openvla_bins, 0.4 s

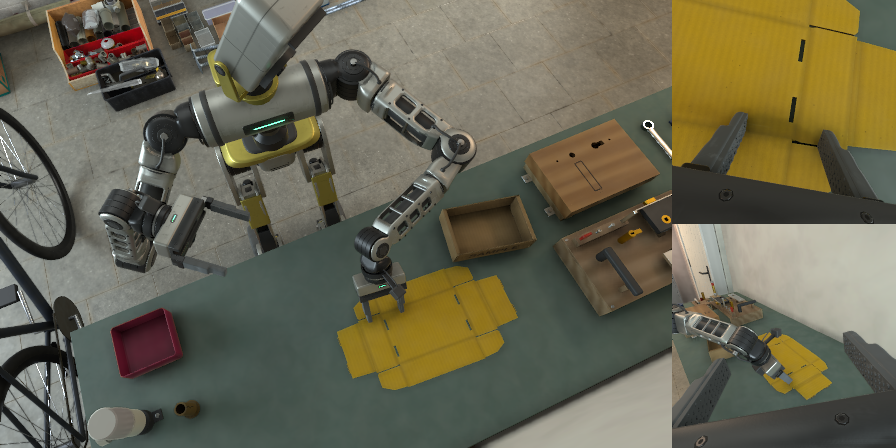R -190 33 812, 96 28 1, -23 81 -54, 110. L 117 209 1064, 19 80 57, -96 28 -8, 69. Base. Camera 1081, -4 -39 -92

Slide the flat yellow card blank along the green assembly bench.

128 128 128 128 128 128 255 98 129 129 123 129 127 162 128 128 128
